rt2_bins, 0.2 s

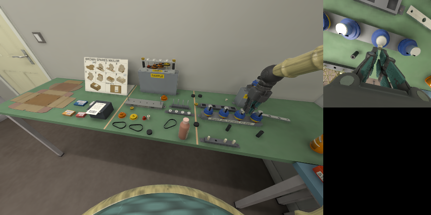R 610 -569 1008, 0 0 -100, -24 -97 0, 8. Base. Camera 135 -5 1454, 76 -4 -65, -5 -100 0

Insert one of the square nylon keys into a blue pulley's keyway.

0 128 128 124 128 128 128 240 128 128 128
